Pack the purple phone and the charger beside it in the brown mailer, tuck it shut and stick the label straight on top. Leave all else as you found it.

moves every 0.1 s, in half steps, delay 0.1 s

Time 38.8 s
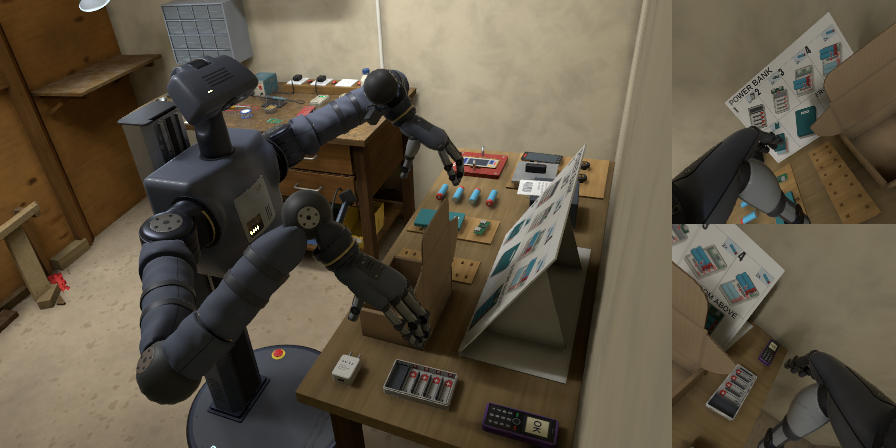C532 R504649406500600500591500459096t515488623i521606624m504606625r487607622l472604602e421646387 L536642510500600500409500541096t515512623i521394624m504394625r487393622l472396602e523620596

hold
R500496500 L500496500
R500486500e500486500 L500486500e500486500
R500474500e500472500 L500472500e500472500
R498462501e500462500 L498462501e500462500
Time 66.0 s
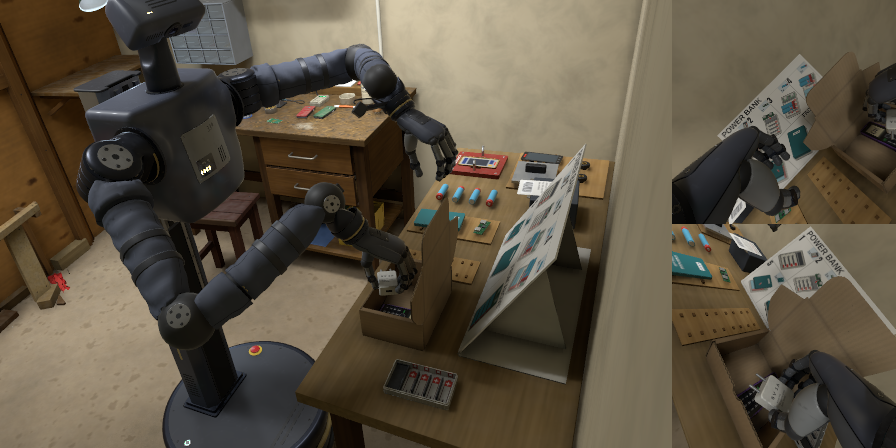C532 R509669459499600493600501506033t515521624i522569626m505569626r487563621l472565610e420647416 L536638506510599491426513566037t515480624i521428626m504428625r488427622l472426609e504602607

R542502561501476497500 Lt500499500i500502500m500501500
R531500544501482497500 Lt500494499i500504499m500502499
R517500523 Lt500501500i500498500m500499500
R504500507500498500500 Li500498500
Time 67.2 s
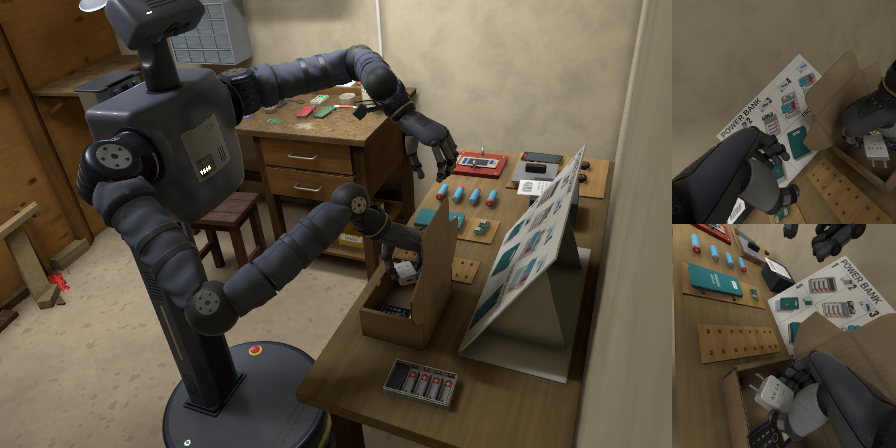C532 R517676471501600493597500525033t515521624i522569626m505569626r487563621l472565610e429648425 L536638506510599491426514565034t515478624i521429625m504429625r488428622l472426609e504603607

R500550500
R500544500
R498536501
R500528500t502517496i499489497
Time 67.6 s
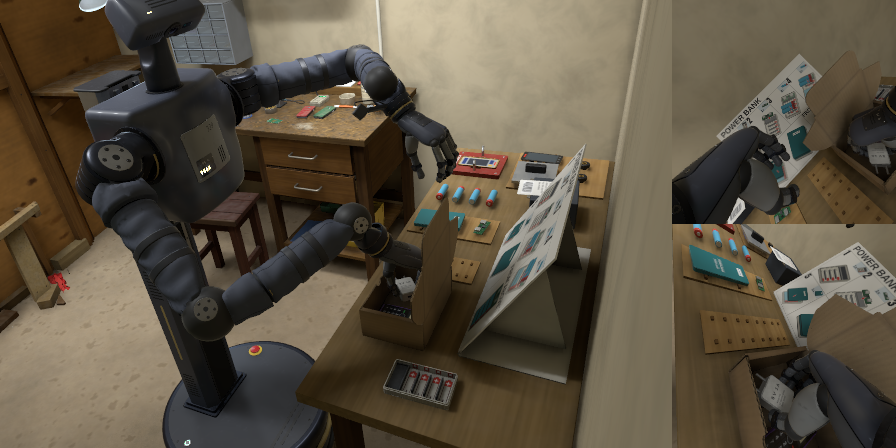C532 R517687471501600493597501525033t515521624i522569626m505569626r487563621l472565610e427653426 L536638506510599491426514565034t515478624i521429625m504429625r488428622l472426609e504603607

R500522500
R500512500
hold
hold
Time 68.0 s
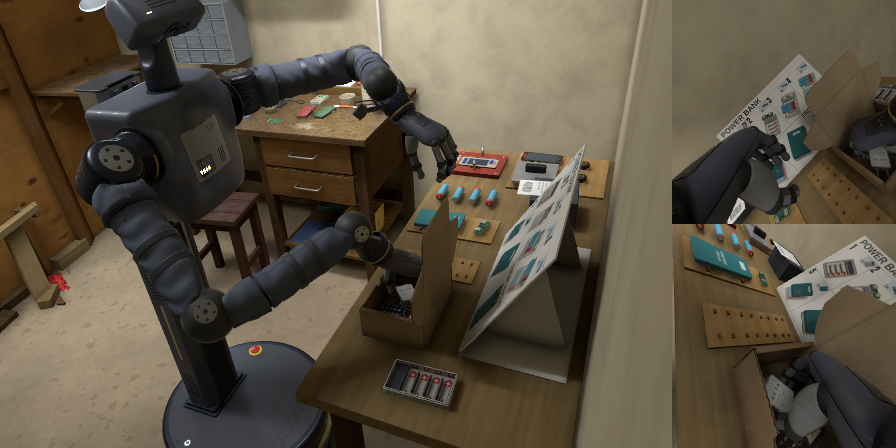C532 R517690471501600493597500525033t516521624i521569625m505569626r487563621l472565610e425654427 L536638506510599491426514565034t515478624i521429625m504429625r488428622l472426609e504603607

Rt501513498i499492498m500494498 L498488478500496500500
Rt500504499i500497499m500498499 L493476455500492500500
Rt500499500i500501500m500501500r500501500l500501500 L490466435500490500500
Rt500498500i500502500m500503500r500503500l500503500 L488458422500488500500
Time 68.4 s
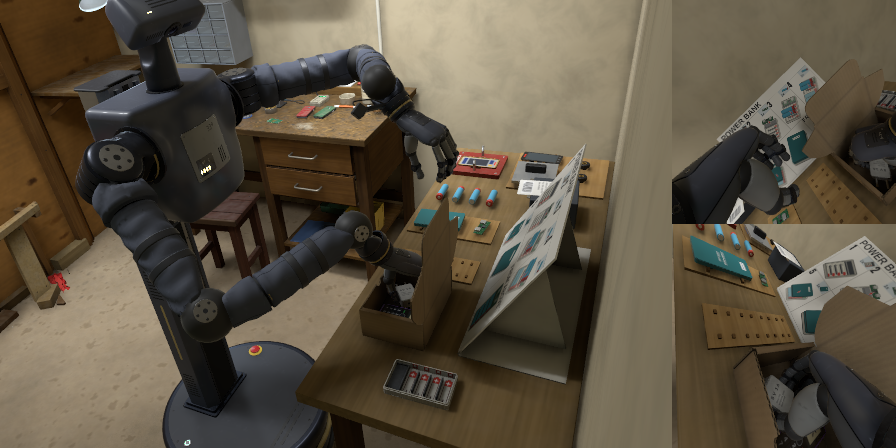C532 R517690471501600493597500525034t516520624i521569625m504569626r487563621l472565610e425654427 L535635500510599492423513563034t515478624i521429625m504429625r488428622l472426609e506602601

R496498498t500497500i500504500m500504500r500504500l500504500 L486452412499486498500e516466402
R493492500t500496500i500504500m500504500r500505500l500505500 L485454403499486498500e509464392
R494476499i500506500m500506500r500511500l500512500 L485462398500486500500e501468383
R499458498t500499500i500504500r500511500l500511500 L486474397500486500500e492474384
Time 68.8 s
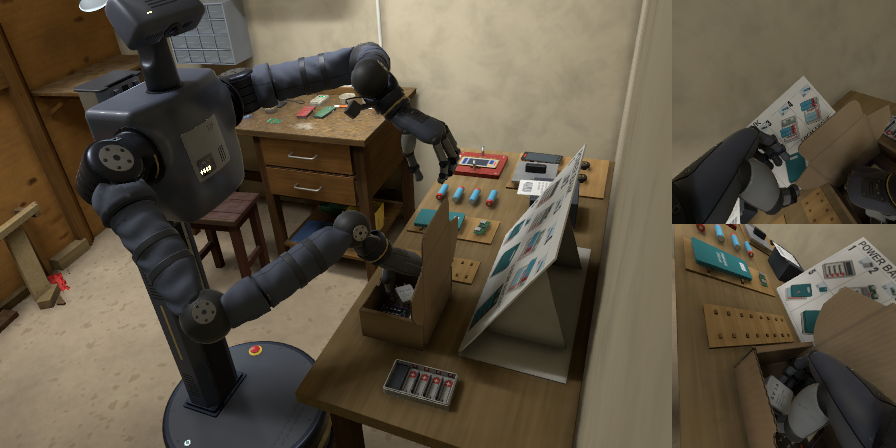C532 R516689471501600493597500525042t516516624i521574625m504573626r487568621l472569610e425654426 L532625480511599492417514554034t515478624i521429625m504429625r488428622l472426609e509595580

R500440500t500501500 L490492407500488500500e486484397
R497428499500498500500 L493504422500490500500
R483426496502492499500t499501500 L495510439499490498500
R466438491504484500500 L495512456499492498500
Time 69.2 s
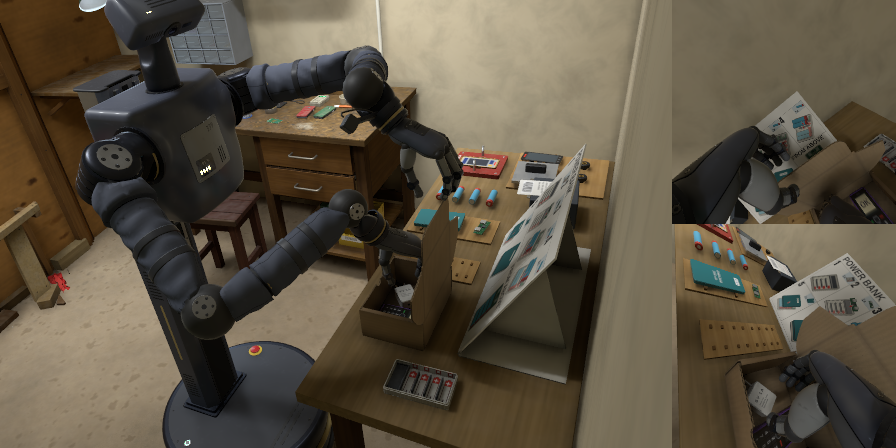C532 R516675470502600493597500526046t516516624i521577625m504577626r487577621l472579610e428650424 L530624461511599494413513547034t515478624i521429625m504429625r488428622l472426609e506591558

R445466481506472498500 L497508476
R432490472507460500500
R445494469504454507500
R467482467500452512500 L498500501
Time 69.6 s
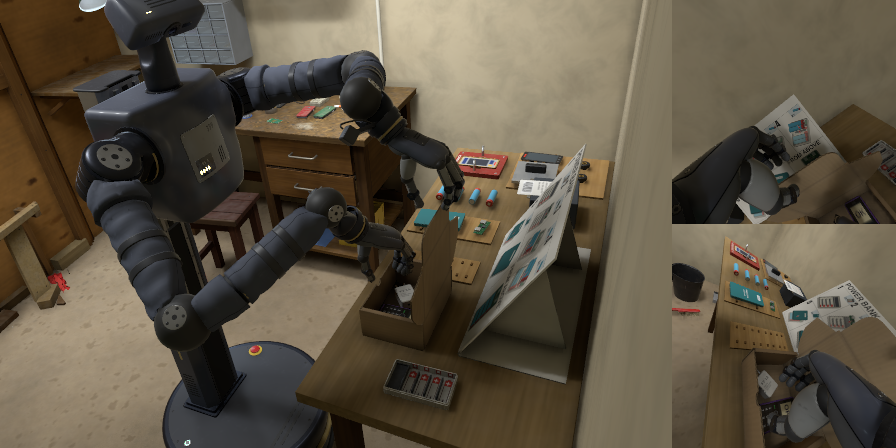C532 R504669466503600498588498548046t515517624i521577625m504577626r487577621l472579610e419647415 L529625456512599494411513544034t515478624i521429625m504429625r488428622l472426609e505592551

R481478462499452513500
R486482459501452509500
R489496453508456502500 L500500500
R491508449517460494500
